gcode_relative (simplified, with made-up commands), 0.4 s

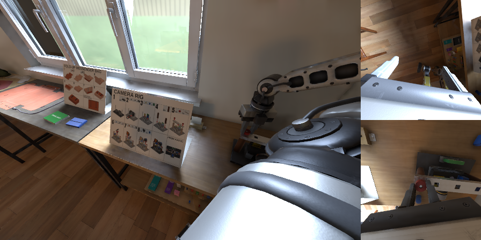R 193 -508 160, 0 -1 -100, -70 -71 1, 27. L 391 282 337, 15 0 -99, 0 -100 0, 110. Base. Head -40 41. Camera 104 -53 538, 58 -49 -66, -64 -76 0

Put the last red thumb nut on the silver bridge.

T1 G91 G1 X-1.0 Y0.2 Z-0.3 A0.2 B-0.2 C-47.7 S24.0
